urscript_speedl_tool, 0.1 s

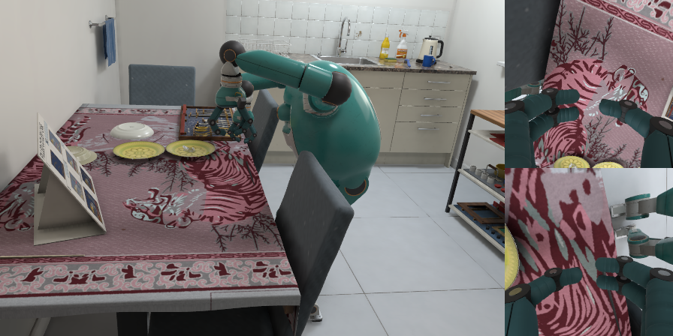R -9 615 1764, 0 100 0, 100 0 -8, 15, tips 0 -16 129, 12 15 130, -12 16 130. L -44 401 1210, 0 100 0, -91 0 -41, 21, tips 0 20 130, 12 -18 130, -12 -18 130. Base. Camera 690, 2 38 92, 100 -6 0

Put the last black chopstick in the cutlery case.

speedl(in_tool([-0.226, 0.070, 0.100, 0.04, 0.00, -0.51]), a=5) # right
rq_move(225) # right
set_thumb([0.000, 0.000, 0.000]) # right
set_index([0.000, 0.000, 0.000]) # right
set_middle([0.000, 0.000, 0.000]) # right
speedl(in_tool([0.000, 0.000, 0.000, 0.00, 0.00, 0.00]), a=5) # left
rq_move(211) # left
set_thumb([0.000, 0.000, 0.000]) # left
set_index([0.000, 0.000, 0.000]) # left
set_middle([0.000, 0.000, 0.000]) # left
set_base([0.000, 0.000, 0.00])
